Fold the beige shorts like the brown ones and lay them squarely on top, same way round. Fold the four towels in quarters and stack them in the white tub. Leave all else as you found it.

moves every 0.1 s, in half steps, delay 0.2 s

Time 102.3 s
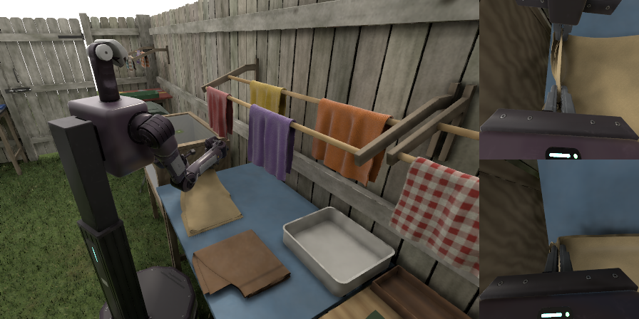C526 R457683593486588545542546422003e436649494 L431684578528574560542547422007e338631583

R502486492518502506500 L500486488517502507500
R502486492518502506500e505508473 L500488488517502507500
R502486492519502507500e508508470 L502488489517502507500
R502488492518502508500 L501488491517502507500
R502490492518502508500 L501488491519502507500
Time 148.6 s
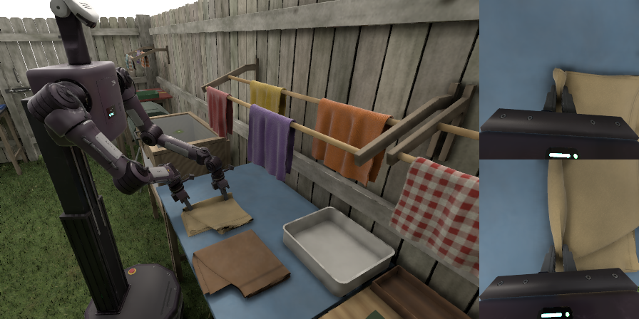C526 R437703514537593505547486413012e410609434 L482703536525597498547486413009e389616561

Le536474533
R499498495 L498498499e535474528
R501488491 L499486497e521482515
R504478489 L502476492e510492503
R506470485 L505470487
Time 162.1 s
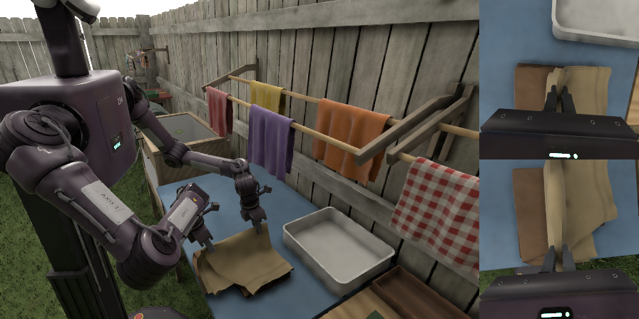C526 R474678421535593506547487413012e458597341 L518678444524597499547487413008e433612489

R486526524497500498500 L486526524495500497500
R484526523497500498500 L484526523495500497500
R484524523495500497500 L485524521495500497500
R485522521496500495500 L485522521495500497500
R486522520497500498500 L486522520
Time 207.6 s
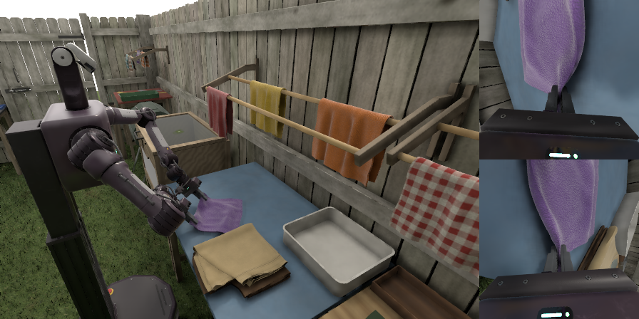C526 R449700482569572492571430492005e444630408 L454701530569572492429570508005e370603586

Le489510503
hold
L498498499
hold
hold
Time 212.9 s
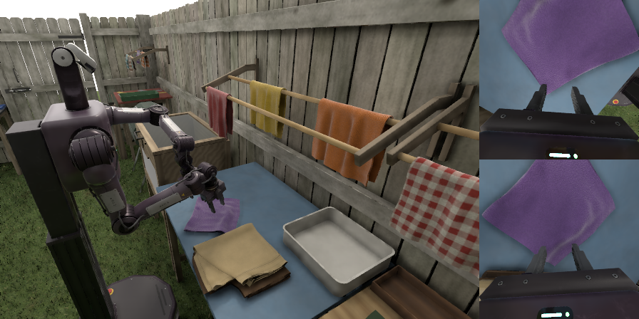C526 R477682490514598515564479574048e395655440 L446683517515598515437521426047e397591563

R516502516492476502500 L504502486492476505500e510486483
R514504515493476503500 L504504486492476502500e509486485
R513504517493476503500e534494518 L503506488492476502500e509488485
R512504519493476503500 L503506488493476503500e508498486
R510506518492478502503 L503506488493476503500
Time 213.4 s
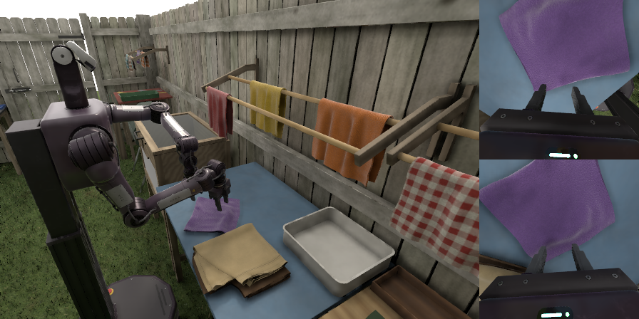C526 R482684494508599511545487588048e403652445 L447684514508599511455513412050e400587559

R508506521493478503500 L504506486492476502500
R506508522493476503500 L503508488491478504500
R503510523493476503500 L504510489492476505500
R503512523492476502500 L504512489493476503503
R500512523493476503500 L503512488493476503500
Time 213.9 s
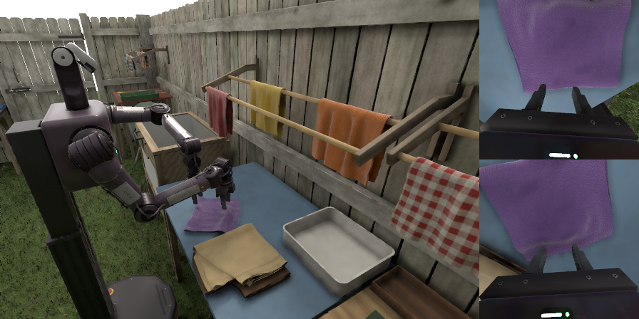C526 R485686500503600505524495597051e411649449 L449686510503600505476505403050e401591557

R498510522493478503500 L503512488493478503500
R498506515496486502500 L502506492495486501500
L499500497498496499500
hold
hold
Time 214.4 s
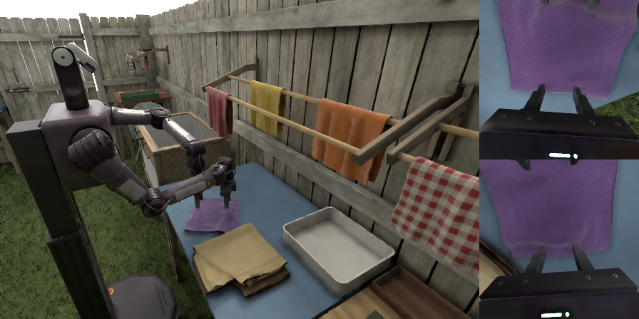C526 R486689505499600499507501600051e416647451 L451689508500600500494500400053e401594555

hold
hold
hold
hold
R492492486501512498500 L491492507500512500497
R486486473501524498500 L486488512500526500500
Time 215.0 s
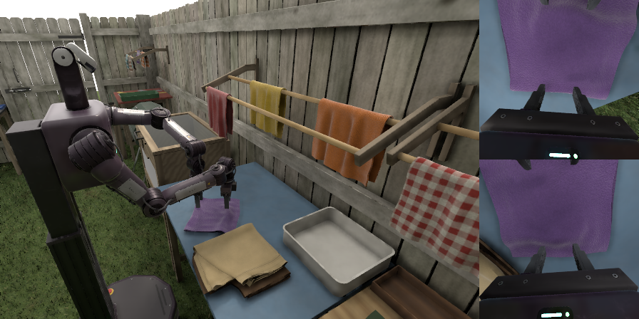C526 R485689505500600500507500600051e416647451 L450689508500600500493500400053e401594555

R482486468501530498500 L484486516501530498500
R482486471501530498497 L485486517501530498500
R481490473500530500500 L487488518501530498500
R480492474500530500500 L488492516502530501500e497480510
R480492474501530498500 L489492514502528501500
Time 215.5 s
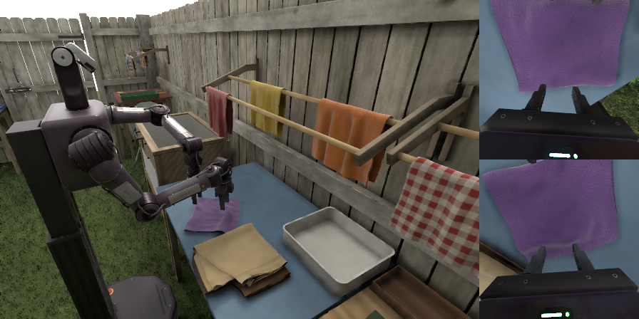C526 R481686498501600501533499595051e409650448 L447686512501600501467501406050e399591561

R479492476503530499500 L489492514501528498500
R477494477502530501500 L486494515501530498497
R476496479500528500500 L487496513501530498500
R476496481501528498500 L491496515501530498500
R476498481501530498500 L492496514502530501500
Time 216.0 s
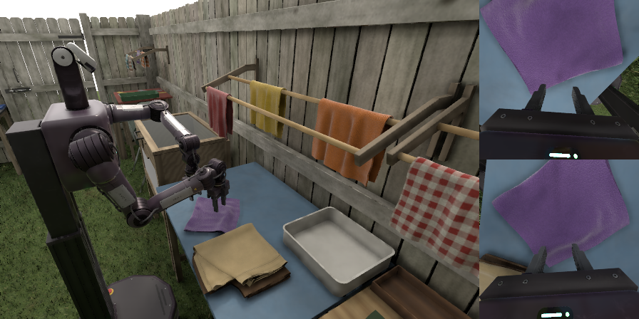C526 R476685491502600502558497582048e402653443 L445685516502600501442502419050e397586564

R473498482500530500497 L492498514502528501500
R471498483500530500500 L490500513501528498500
R469500486501528498500 L492500514501530498500
R466502487501528498500 L495500516501530498500
R462504486501528498500 L499504518501528498500e497488505
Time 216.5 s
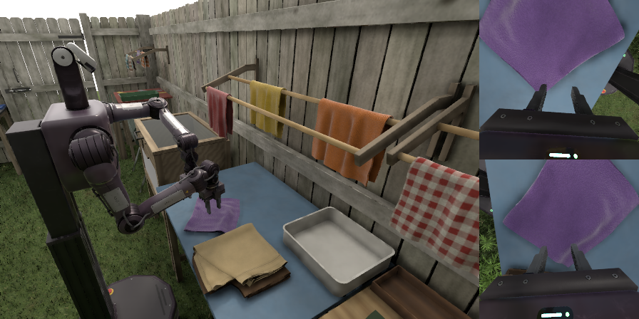C526 R469685487504600502578496562045e395656437 L443685520503600502422504438047e395584567

R458506489501528498500 L500506519501528498500
R454510491501530498500 L503508518499528497500
R452512490501530498500 L504510521499528497497
R451512492501528498500 L506512522501530498500
R452514495501528498500 L507512520501530498500
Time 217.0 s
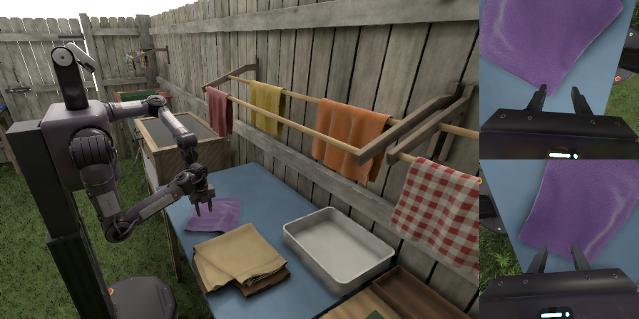C526 R458687484506600502592493538045e387657426 L444687525505600501408505462047e394582569

R456516495500528500500 L506514517502528497500
R461516495501528498500 L508516518500528496500
R464516497501528498500 L507516516499528497500
R469516498501528498500 L505516512501528498500
R479516499501530498500 L503516507501528498500e507496492
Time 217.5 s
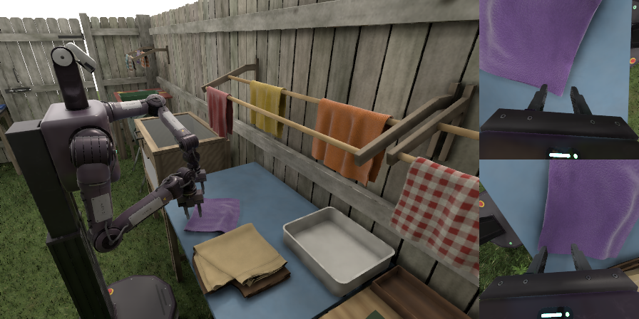C526 R446691483508600501599492512045e384656415 L446691530508600500401508489044e393582571

R488518497501528498500 L501516505501528498500
R494518499500516500500 L501516503
R496518500 L498518499500504500500
R497518501 L497522498
R498522499 L497522501
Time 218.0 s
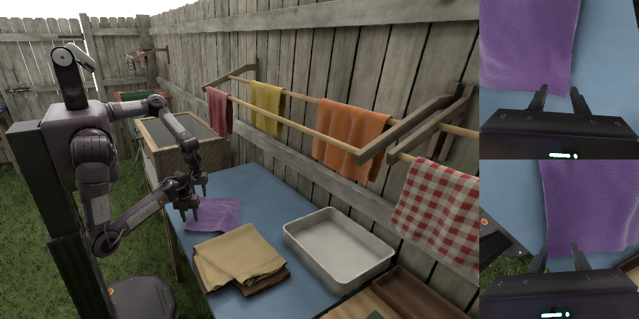C526 R443696482509600499599491493045e385655411 L447696531508600499401508507044e394583569

R498524499 L498522499
R498524499 L498524499
R498524499 L498524499
R498524499 L498524499
R498516499 L497514501e498518499
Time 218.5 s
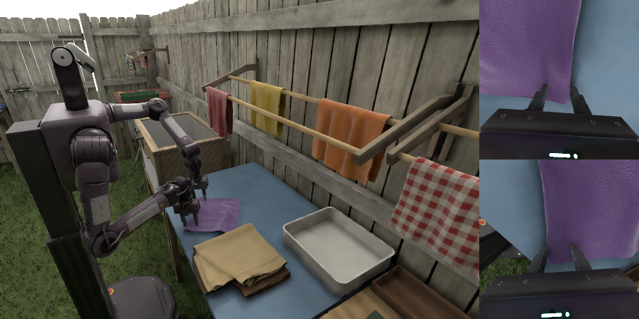C526 R443703482509600499599491493045e384655410 L447703531508600499401508507044e395587568

R498506499500500500497 L497504501
hold
L497502501500500500500
R498506499500500500509
hold
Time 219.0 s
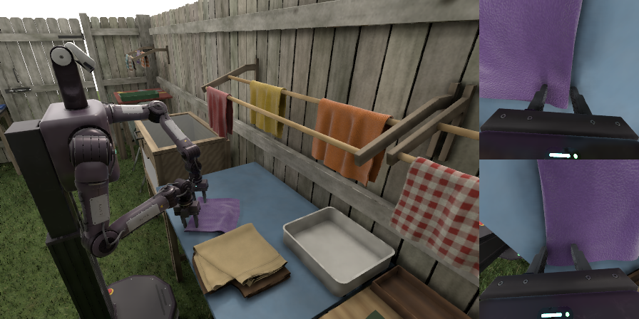C526 R443704483509600500599491493045e384655411 L447705531509600499401509507044e394589568

R498506499
hold
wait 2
R498506499501500498495 L497502501500500500495
hold
hold
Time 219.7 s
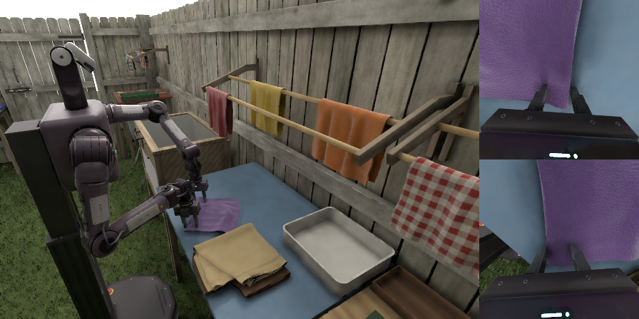C526 R443704483509600500599491493044e384655410 L447705531509600499401509507044e394589568

hold
L497502501501500503500
hold
hold
hold
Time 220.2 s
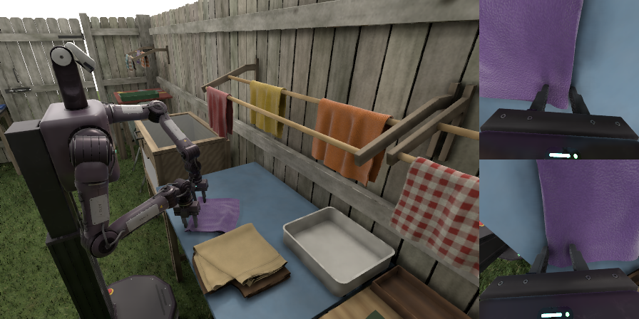C526 R443704483509600500599491493039e384655410 L447705531509600499401509507039e394589568

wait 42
R498506499498500499494 L497502501500500500494
hold
hold
hold
L496502500501500503500
R498506499500500500500
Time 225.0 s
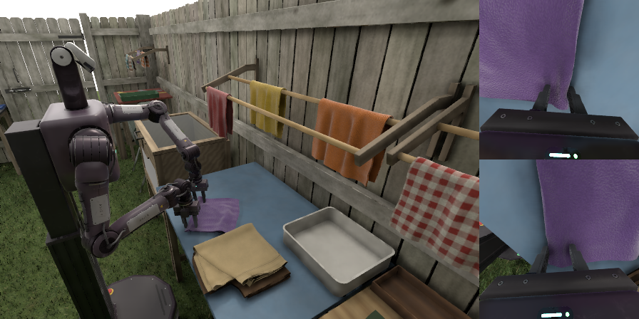C526 R443704483509600499599491493034e385655410 L447705531510599499401510507034e394589568

R498506499500500500495 L496502500501500503495
hold
hold
hold
R498504499500500500495 L496502500500500500494
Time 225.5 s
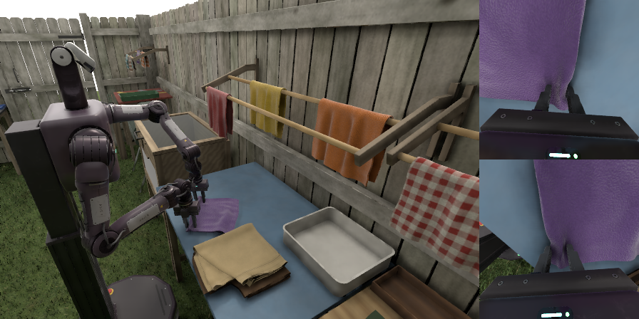C526 R443704483509600499599491493029e384655410 L447705531509600499401509507029e394589568

hold
hold
hold
R498504499500500500494 L493502500499500502495
hold
L496504500
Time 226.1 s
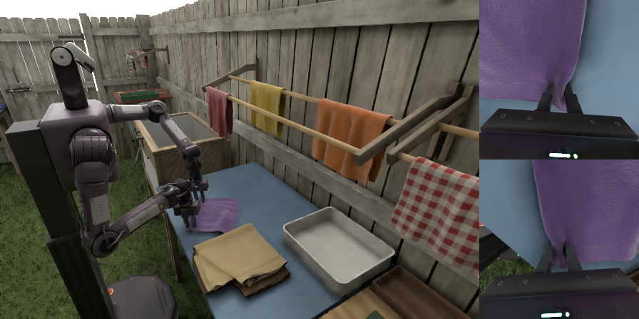C526 R443704483509600500599491493020e384655410 L447705531510600499401510507019e394589568

hold
R498504499500500500494 L496502500501500503495
hold
hold
hold
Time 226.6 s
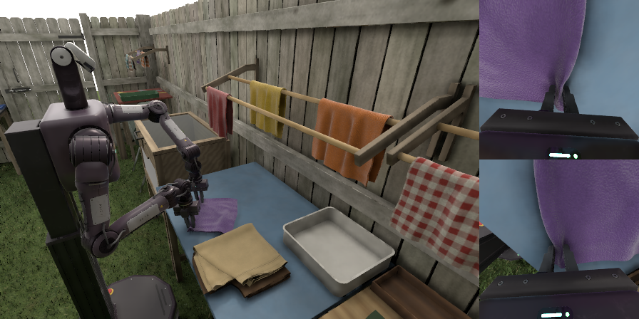C526 R443704483510600500599490493016e384655410 L447704531509600499401509507014e394589568

R498504499500500500493 L496504500500500500494
hold
R498506499500500500494 L496504500501500503496
hold
hold
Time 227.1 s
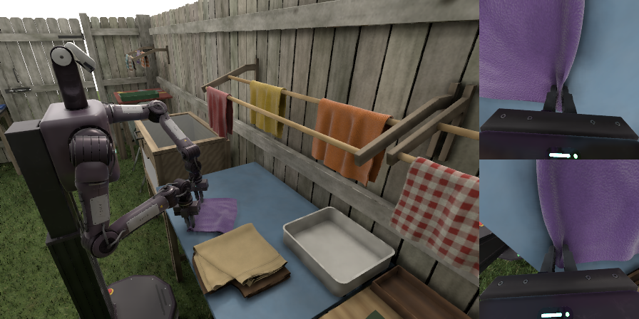C526 R443704483510600500599490493012e384655410 L447704531510600499401510507008e394589568

L496504500500500500500
R498504499499500502495 L496504500500500500497
hold
L496504500499500502497
hold
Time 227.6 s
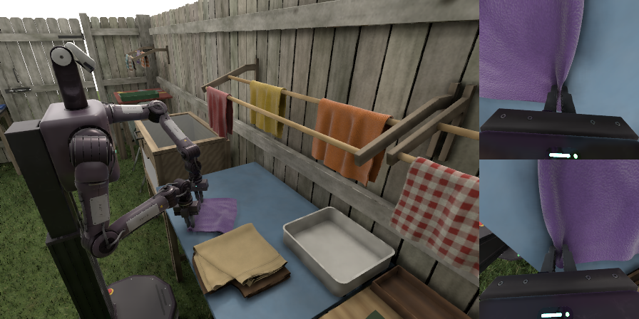C526 R443704483509600500599491493012e384655410 L447704531510600499401510507008e394589568

hold
R501498498500500496500 L498496499501500498500
R504490498500500493500 L500488500500500493500
R508484498499500490500 L505482499499500490500
R510478499499500490500 L508476498499500490500
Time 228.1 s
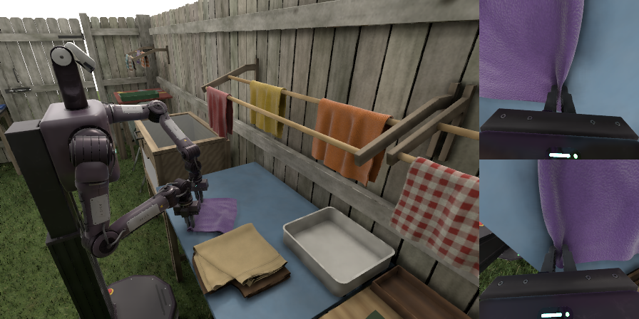C526 R444704482511599499599489493012e386655408 L447704531511599499401511507007e393588569

R516472500498500487492 L517472499500500488500
R523466500500500484500 L524466498499500486500
R533460499499500483500 L533460499499500483500
R540456498499500483500 L540456498500500481500
R547452500499500483496 L547454500500500481500
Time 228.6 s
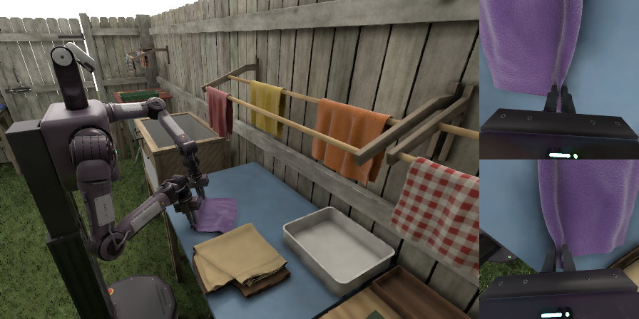C526 R449697482523597499597477493011e396653403 L452697531522597498403522507007e391585573

R549450499499500483500 L551452500499500483500
R554450499500500481500e555488498 L554448499497500482500e501478498
R554450499500500481500e561484495 L554448499498500480500
R551450500500500481500e563478496 L550450497500500481500
R549452499499500483500e560476496 L548452498500500481500
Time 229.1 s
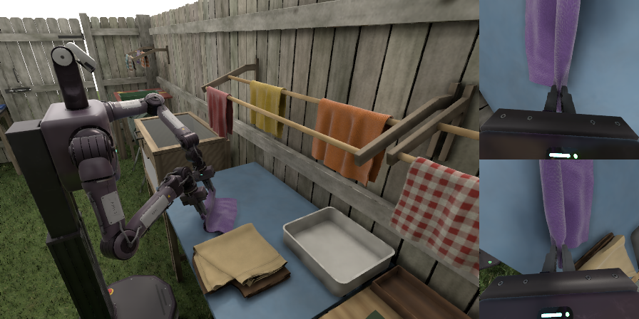C526 R464682482540592497591460493009e410650401 L468682531540592497409540506007e390579574

R545454499499500483500 L545454499499500483500
R542456499499500483500 L544458500499500483500
R541458501499500483500e544476500 L542458499499500483500
R539458500499500483500e541476501 L540458498499500483500
R540458498499500483500e535480500 L539458500499500483500
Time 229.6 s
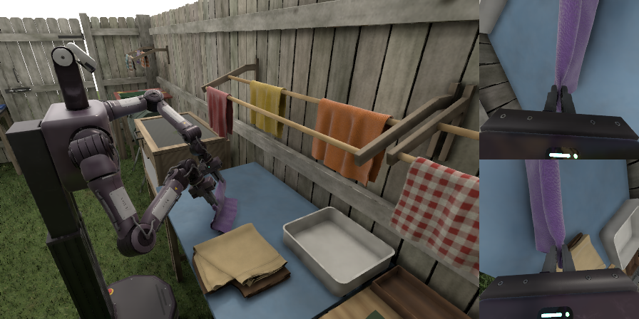C526 R476671482553585496585447494009e423643400 L480672531552585496415552506007e390576573

R540460498500500484500e530482501 L540458498499500483500
R539460500499500486500e528480503 L539460500500500484500
R538460499498500485500e526480504 L538460499499500486500
R538460499499500483500e525482501 L538462499498500485500
R538460499500498484500e526480499 L538462499499500483500
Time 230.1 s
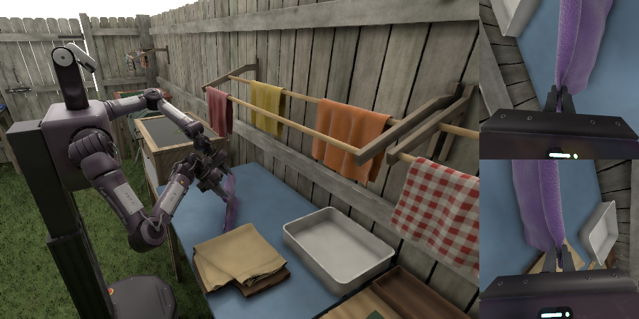C526 R488660482564577495576436494009e431638400 L491661531564577496423564506007e391574573

R538462499500498484500e526476499 L538460499499500483500
R535464500499500483500 L533462499499500483500
R520476498 L519478500
R504490500 L504492500
hold
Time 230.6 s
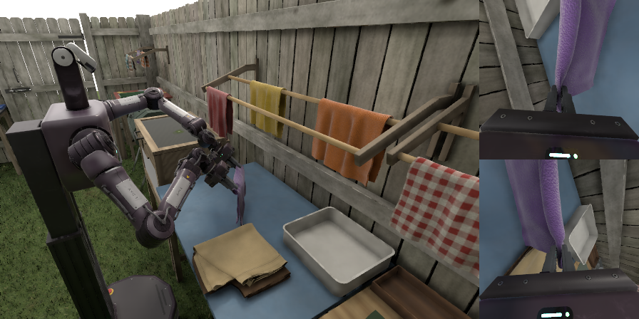C526 R498651482575566495566425495009e438632398 L502651530574567495433574504007e391573572

hold
hold
hold
L496498502
hold
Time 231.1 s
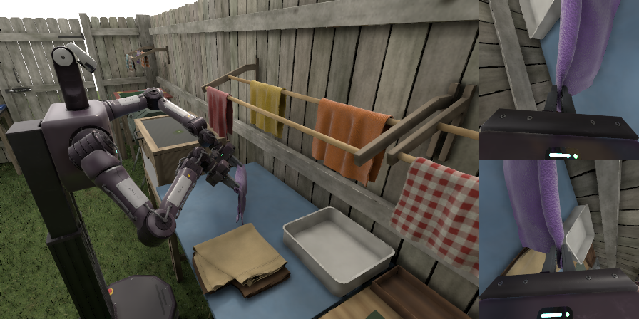C526 R499651482574567495566425495009e438632399 L502651530574567494433574504007e391573572

hold
hold
hold
hold
hold
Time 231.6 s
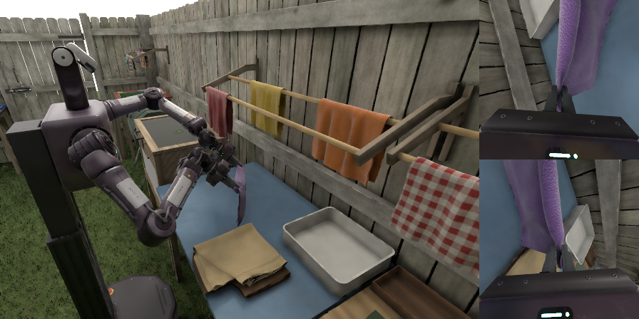C526 R499651482574567495566425495009e438632399 L502651531574567494433574504007e391573572

hold
hold
hold
hold
hold
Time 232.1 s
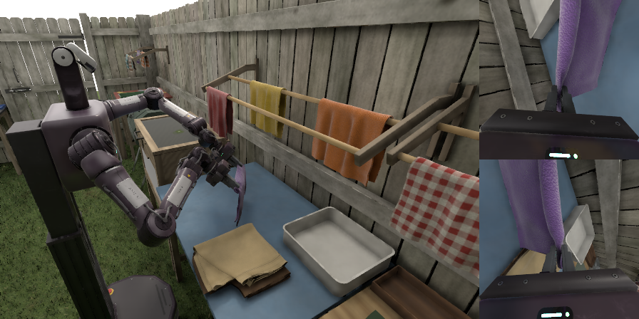C526 R499651482574567495566425495009e438632399 L502651531574567494433574504007e391573572

hold
hold
hold
hold
hold
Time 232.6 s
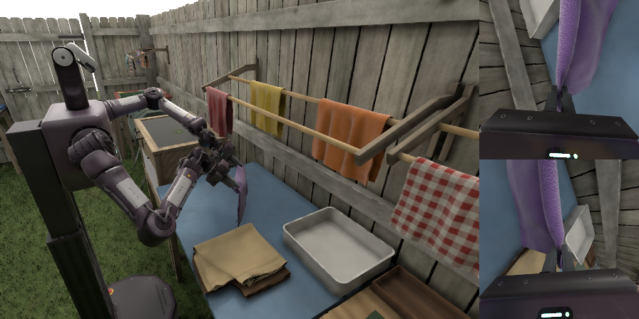C526 R499651482574567495566425495009e438632399 L502651531574567494433574504007e391573572

hold
hold
hold
hold
hold
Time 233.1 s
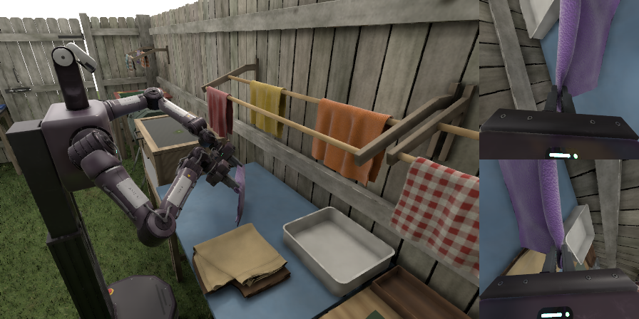C526 R499651482574567495566425495009e438632399 L502651531574567494433574504007e391573572

hold
hold
hold
hold
hold
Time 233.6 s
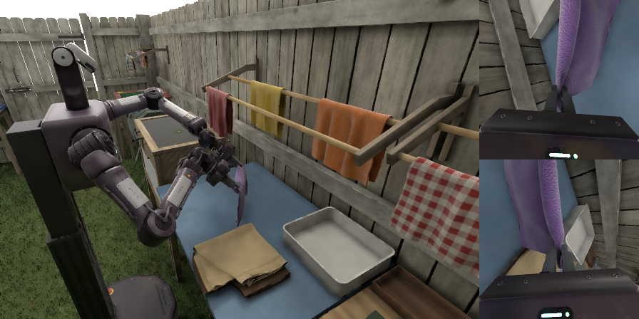C526 R499651482574567495566425495009e438632399 L502651531574567494433574504007e391573572

hold
hold
hold
hold
hold
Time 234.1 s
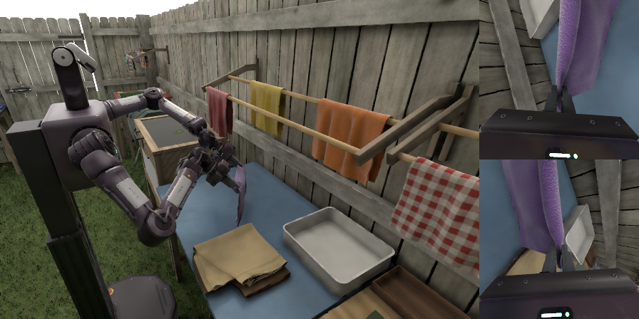C526 R499651482574567495566425495009e438632399 L502651531574567494433574504007e391573572

hold
hold
hold
hold
R496506502500496500500 L488508500500496500500
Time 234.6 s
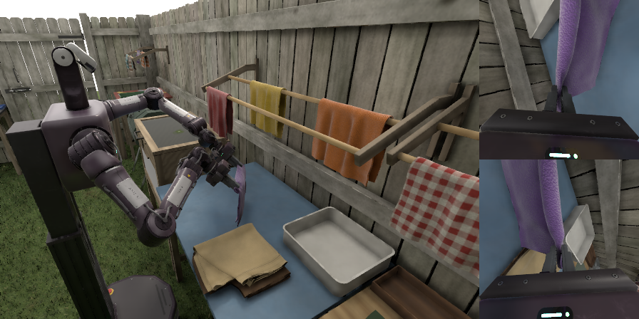C526 R499651482574567495566425495009e438632399 L502651531574567494433574504007e391573572

R495516501501492503500 L481516500501492503500
R493520500500490504500 L477518500500490504500
R492518498500490504500 L474518501500490504500
R485516498500494504500 L469520500500492504500
R477518500500498504500 L465518500500498504500
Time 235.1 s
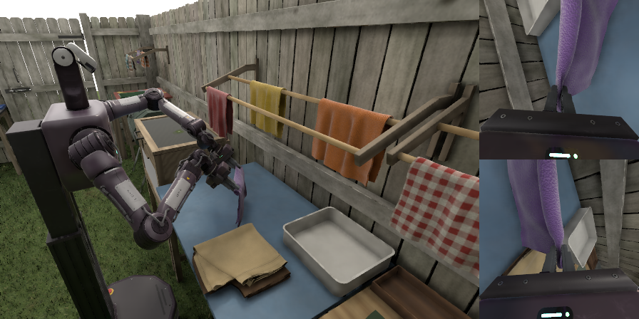C526 R498654482573569499569427499009e432636398 L499654531572569499431572501007e391575572

R464518502500498504500 L461516503500500504500
R455518501500500504500 L459518503501500505500e492500509
R451518501499500506500 L455518501500500507500e492500509
R450520498499500506500 L453520500499498506500e488502512
R452524499499500506500 L453524500499498506500e486504512
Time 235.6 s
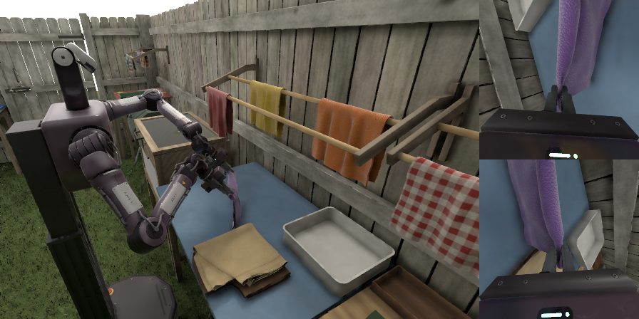C526 R490660482569572501572431500009e430636395 L489660531569573500427569500007e389575575

R455524501500500504500 L454524499500500504500e488506512
R455528501500500504500 L455528501500500504500e488508512
R453530500500500504500 L456530500500500504500
R455532501 L456532500
R458534501500498500500 L456534500
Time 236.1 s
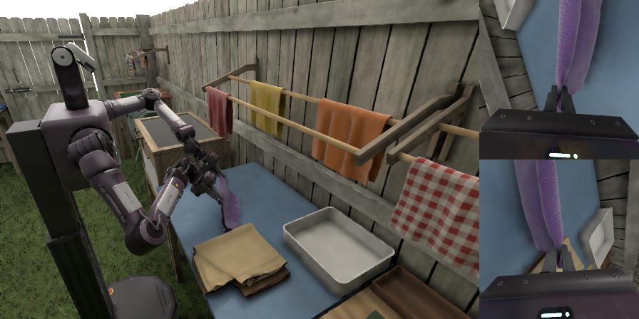C526 R476668482565576500576435500009e431634392 L476668531565576500424565499007e385577579

R458536501 L458538501498500499500
R458540501501500498500 L460540502499500497500
R457542502 L457542498
R458544501498500499500 L458542501
R458544501 L459544499499500497500e484534511
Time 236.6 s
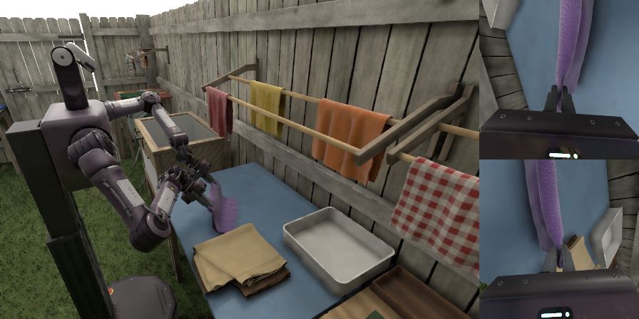C526 R467677482566575501575434500009e438627392 L466678530566576500424566499007e381582582

R458542501501500498500 L461542500e478542513
R459542499 L461540500e476542514
R463540499 L462538501499500497500e476542509
R462536501498498499500 L463536499e473542510
R466532498 L466532498e469546509
